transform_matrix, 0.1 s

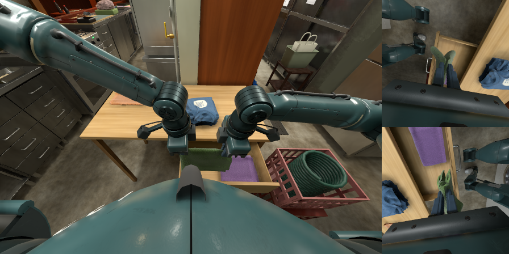R 326 -114 972, 6 6 -100, -100 0 -6, 8. L 329 25 980, 7 -7 -100, 100 1 7, 8. Base. Head 0 49. Camera 108 -1 1346, 66 0 -75, 0 -100 0
right matrix: 0.001 -0.998 0.060 0.326 -0.998 0.002 0.059 -0.114 -0.059 -0.060 -0.996 0.972; gripper: 0.008
left matrix: -0.001 0.998 0.067 0.329 0.998 0.005 -0.066 0.025 -0.066 0.066 -0.996 0.980; gripper: 0.008
base: 0.000 0.000 0.000
head: 0.001 0.851

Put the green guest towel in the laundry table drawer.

right matrix: 0.006 -0.998 0.059 0.326 -0.998 -0.003 0.057 -0.114 -0.057 -0.060 -0.997 0.972; gripper: 0.005
left matrix: -0.006 0.998 0.066 0.329 0.998 0.010 -0.066 0.026 -0.067 0.066 -0.996 0.980; gripper: 0.006
base: 0.000 -0.010 0.001
head: 0.002 0.851
